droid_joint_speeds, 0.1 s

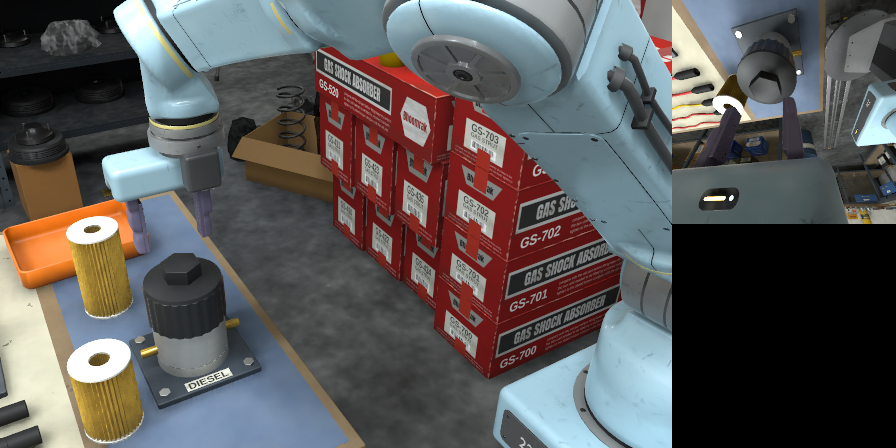R joints -7 44 -74 102 21 84 167, 436 -303 170, 0 1 -100, -100 1 0, 52. Torso joints 470. Base. Camera 602 270 524, -42 -74 -52, -87 50 0

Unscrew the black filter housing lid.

[0.00, 0.39, -0.16, 0.13, 0.43, 0.05, -0.37, 0.31, 0.015, 0.000, 0.000, 0.00]
